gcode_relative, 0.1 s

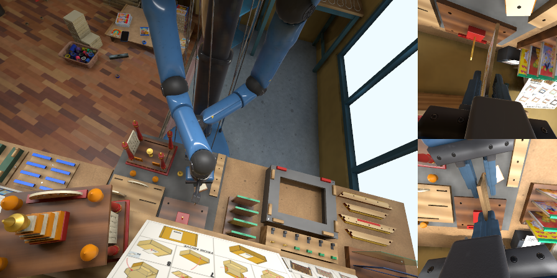R 540 72 1018, 0 0 -100, -26 96 0, 4. L 500 61 957, 84 22 -50, -25 97 0, 24. Base. Camera 764 65 1822, -47 1 -89, -22 97 13

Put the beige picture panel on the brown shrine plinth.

T1 G91 G1 X0.0 Y0.0 Z0.0 A0.0 B0.0 C0.0 S0.0
T2 G91 G1 X-3.3 Y-0.8 Z1.9
